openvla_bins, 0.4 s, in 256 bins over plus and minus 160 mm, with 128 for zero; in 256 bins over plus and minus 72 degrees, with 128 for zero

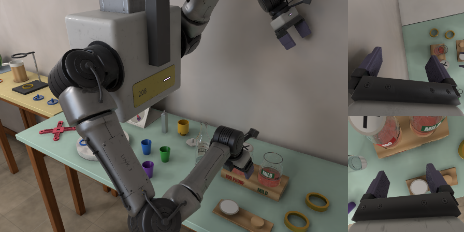R 219 176 949, 33 61 72, 72 33 -61, 80. L 446 -278 993, 57 82 5, -73 54 -43, 94. Base. Camera 749, -1 -88 -48

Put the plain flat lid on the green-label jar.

105 180 98 128 137 133 217 128 128 128 128 128 128 255 128 128 128
